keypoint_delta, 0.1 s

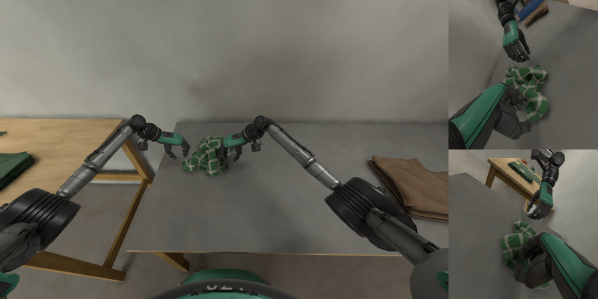R 26 499 443, -6 100 0, -98 -6 21, 28, tips 15 25 125, 21 68 125, 4 68 125, -12 69 122, -28 71 109. L -202 501 458, 5 100 1, -94 5 -34, 28, tips 15 -25 124, 21 -68 125, 4 -68 126, -12 -69 121, -28 -71 109. Base. Head 0 42. Camera 578, 0 71 70, 100 0 0

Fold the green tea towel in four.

R496505501505501502495500502t500500499i500500500m500500500r500500500l500500500 L500505502494500500503500501t500500500i500499500m500500500r500500500l500500500 B500500500 E499500
